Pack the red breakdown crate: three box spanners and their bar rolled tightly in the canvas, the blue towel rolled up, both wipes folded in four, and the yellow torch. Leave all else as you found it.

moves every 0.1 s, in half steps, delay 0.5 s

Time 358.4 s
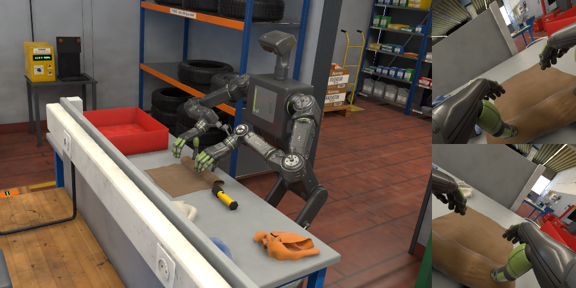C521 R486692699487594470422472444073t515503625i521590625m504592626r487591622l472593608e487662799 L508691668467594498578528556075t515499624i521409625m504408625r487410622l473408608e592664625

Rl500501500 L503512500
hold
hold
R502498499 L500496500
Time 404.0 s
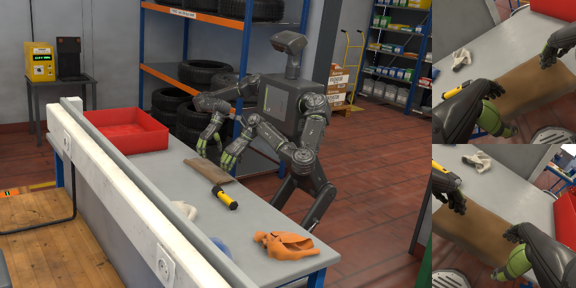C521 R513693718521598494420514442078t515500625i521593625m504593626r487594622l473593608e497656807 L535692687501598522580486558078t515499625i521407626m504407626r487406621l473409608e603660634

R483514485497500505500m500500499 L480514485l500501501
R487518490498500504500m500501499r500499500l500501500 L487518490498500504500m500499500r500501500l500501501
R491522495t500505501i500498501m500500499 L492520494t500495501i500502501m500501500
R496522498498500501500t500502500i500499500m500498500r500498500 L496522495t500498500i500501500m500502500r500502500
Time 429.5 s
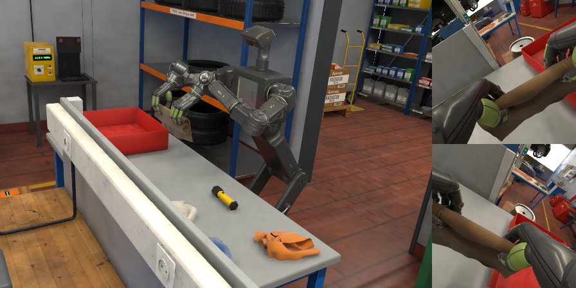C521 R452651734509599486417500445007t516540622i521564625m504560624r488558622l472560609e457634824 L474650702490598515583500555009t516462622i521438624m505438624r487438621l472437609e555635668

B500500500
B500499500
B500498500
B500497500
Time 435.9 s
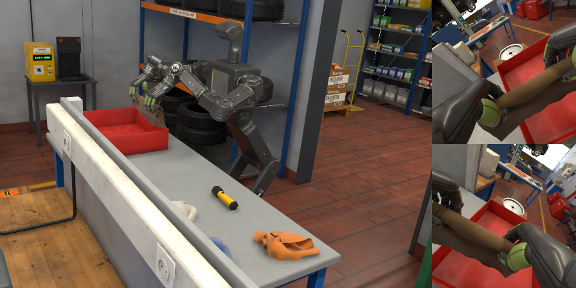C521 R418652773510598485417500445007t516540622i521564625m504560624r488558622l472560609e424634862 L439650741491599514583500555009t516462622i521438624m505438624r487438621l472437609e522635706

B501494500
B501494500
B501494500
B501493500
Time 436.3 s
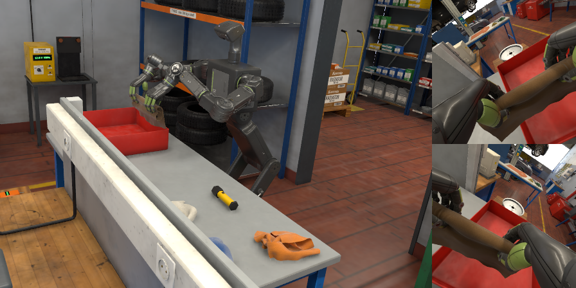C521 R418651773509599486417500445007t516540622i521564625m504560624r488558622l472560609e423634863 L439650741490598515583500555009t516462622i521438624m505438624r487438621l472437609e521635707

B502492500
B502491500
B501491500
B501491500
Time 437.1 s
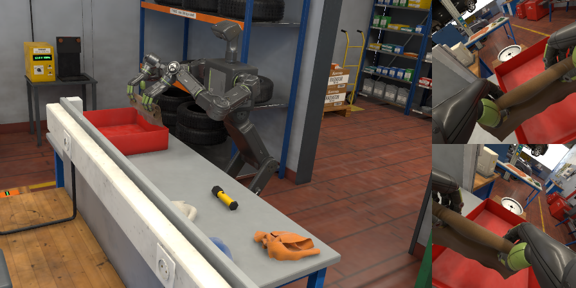C521 R414651777509599486417500445007t516540622i521564625m504560624r488558622l472560609e419634868 L435650745490598515583500555009t516462622i521438624m505438624r487438621l472437609e517635711

B501489500
B501489500
B502489500
B502489500
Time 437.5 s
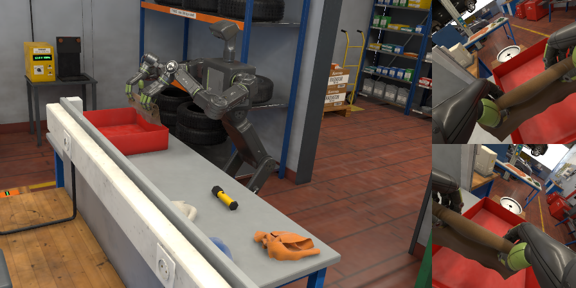C521 R412651780509599486417500445007t516540622i521564625m504560624r488558622l472560609e416634871 L433650748490598515583500555009t516462622i521438624m505438624r487438621l472437609e514635714

B502489500
B501490500
B501490500
B502490500
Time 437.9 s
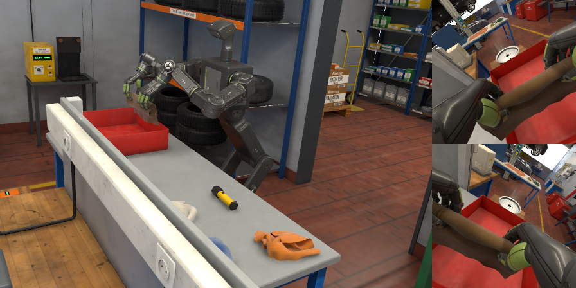C521 R408651784510599486417500445007t516540622i521564625m504560624r488558622l472560609e413634874 L429650752490598515583500555009t516462622i521438624m505438624r487438621l472437609e511635718

B502490500
B501490500
B501490500
B502491500
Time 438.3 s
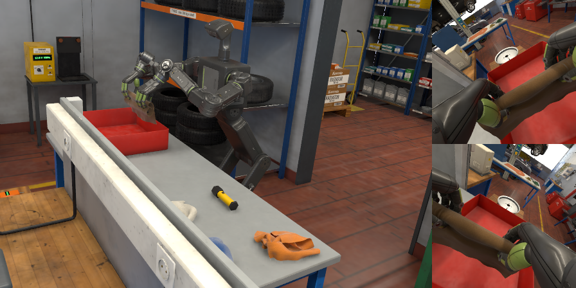C521 R405651788510599486417500445007t516540622i521564625m504560624r488558622l472560609e410634878 L426650756490598515583500555009t516462622i521438624m505438624r487438621l472437609e508635721

B502492500
B501492500
B501492500
B501493500
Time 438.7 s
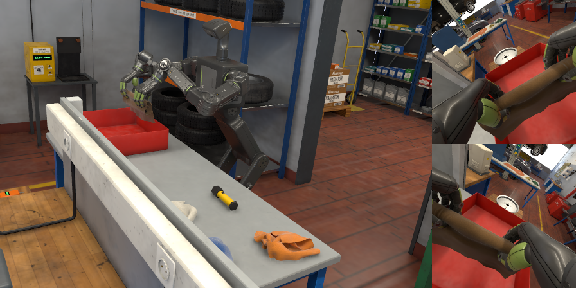C521 R402651791510599486417500445007t516540622i521564625m504560624r488558622l472560609e407634881 L423650759490598515583500555009t516462622i521438624m505438624r487438621l472437609e505635725

B501494500
B501494500
B501494500
B501495500
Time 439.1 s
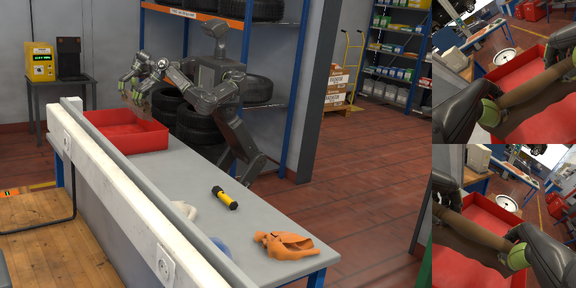C521 R399651794510599486417500445007t516540622i521564625m504560624r488558622l472560609e404634884 L420650762490598515583500555009t516462622i521438624m505438624r487438621l472437609e502635728

B501496500
B500497500
B500498500
B500498500
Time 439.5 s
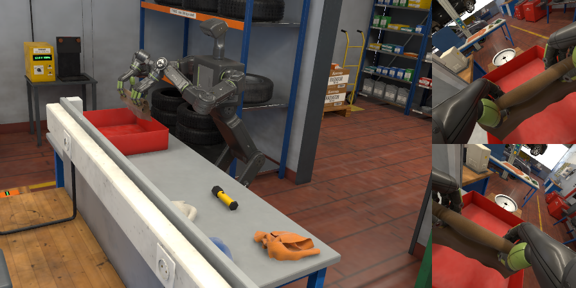C521 R397651796509599486417500445007t516540622i521564625m504560624r488558622l472560609e402634886 L419650764490598515583500555009t516462622i521438624m505438624r487438621l472437609e500635730

hold
hold
hold
hold
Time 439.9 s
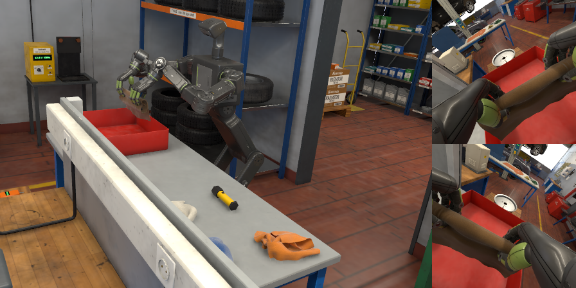C521 R396651798510599486417500445007t516540622i521564625m504560624r488558622l472560609e401634888 L417650766490598515583500555009t516462622i521438624m505438624r487438621l472437609e499635731

hold
hold
R489510493495500507500 L488510492495500507500
R475524482491500515500 L475524482491500515500
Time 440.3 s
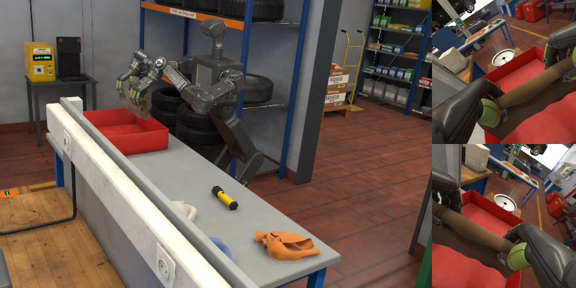C521 R396651798510599486417500445007t516540622i521564625m504560624r488558622l472560609e401634888 L417650766490598515583500555009t516462622i521438624m505438624r487438621l472437609e499635732

R470532478490500516500 L470530478488500517500
R470528478488500517500 L468528477488500517500
R472528481488500517500 L471528480490500516500
R475528482490500516500 L473528483490500516500
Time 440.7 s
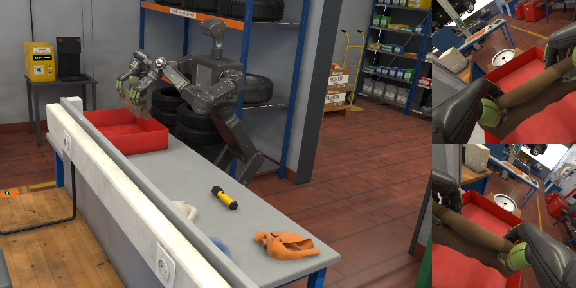C521 R395651798509598485417499445007t516540622i521564625m504560624r488558622l472560609e401634888 L417651766490598514583501555009t516462622i521438624m505438624r487438621l472437609e499635732

R477528485490500513500 L477528485491500515500
R483528488492500512500 L481528487493500513500
R487528490493500511500 L487528490494500512500
R491530492494500508500 L492528494495500509500
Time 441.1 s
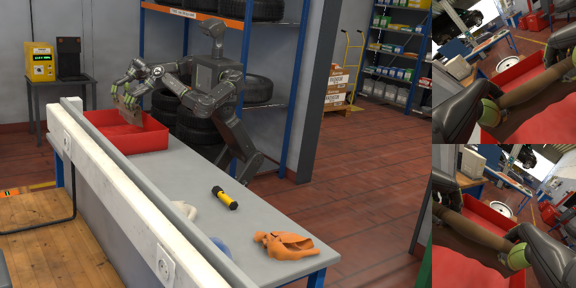C521 R388659793497597478417485446007t516540622i521564625m504559624r488558622l472560609e402639889 L409658760478597506583515554009t516462622i521438624m505438624r487438621l472437609e501640732

R493528495495500507500i499488497m500497499 L493528495495500507500
R495528497495500507500 L495528497495500507500l500502500
R496528498495500507500 L496528498496500508500
R496528498495500507500i500487496r500499500l501499500e505514503 L495526497498500507500e505514503
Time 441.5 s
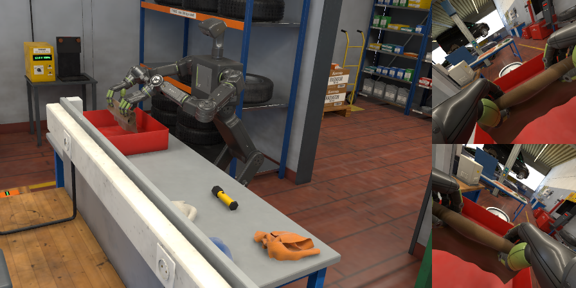C521 R382666789487595472419474447007t516540622i521564625m504559624r488558622l472560609e403645890 L403665756468595500581527553008t516462622i521439624m505439624r487438621l472437609e503645732

R495528497495500507500t502516494 L495526497497500505500e503510503
R495526497497500505500 L496526498497500505500
R499516498498500504500 L499516498498500504500
hold
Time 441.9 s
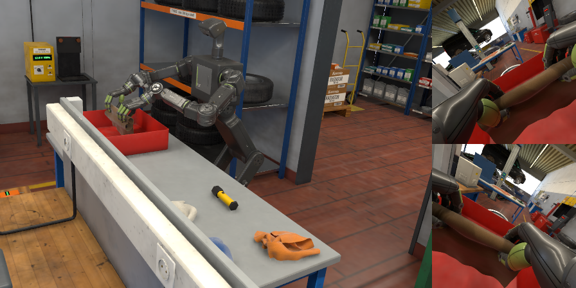C521 R380673787483593468421468448007t515540622i521564625m504559624r488558622l472560609e405650891 L401672755463593497579533551008t516462622i521439624m505439624r487438621l472438609e505650733

hold
Lt502484494
hold
Lm500503500
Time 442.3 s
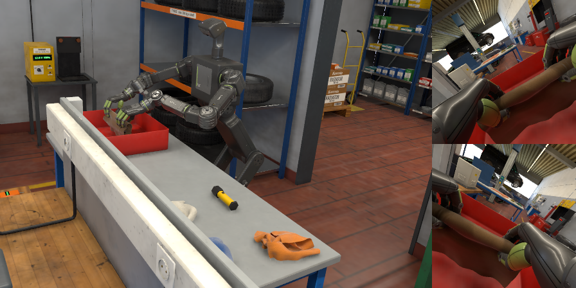C521 R378680786479591466422463449007t515540622i521563625m504559624r488557622l473559609e406653892 L400679754460591495578537551008t516462622i521439624m505439624r487438621l472439609e506654734

Li500510498
Li500510497
Lt502483494m500503499l501502500
Li499511497m500504499
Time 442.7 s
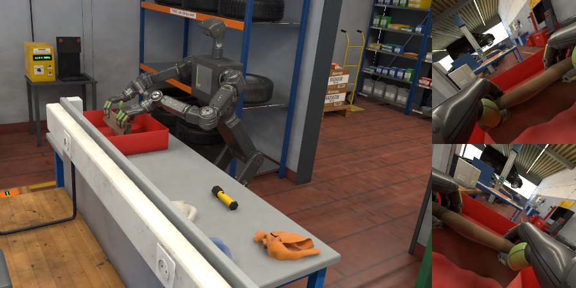C521 R378680786478591465422462450007t516540622i521563625m504559624r488557622l473559609e406654892 L399679754459591495578538551008t516462622i521439624m505439623r487438621l472439609e506654734

hold
Lt502482493
R507498505 L507498505t502481493l500502500
R515504509503500497500 L513504510500500497500i500511496
R520508512503500495500 L520508512503500495500
